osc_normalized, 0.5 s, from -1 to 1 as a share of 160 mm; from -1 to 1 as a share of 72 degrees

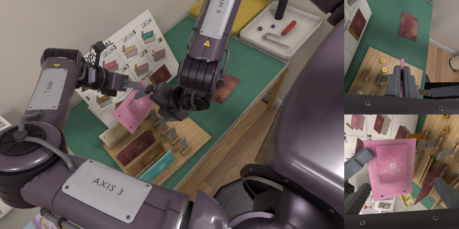R 470 37 239, 71 21 -67, -65 -18 -74, 110. L 562 9 252, -27 -63 -73, -92 -6 40, 4. Base. Camera 118 250 831, 41 -33 -85, -77 -63 -13

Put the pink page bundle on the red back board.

[-0.001, -0.005, 0.001, 0.000, 0.000, 0.000, -1.00, 0.051, -0.321, -0.054, -0.017, 0.225, 0.129, 1.00, 0.000, 0.000, 0.000]
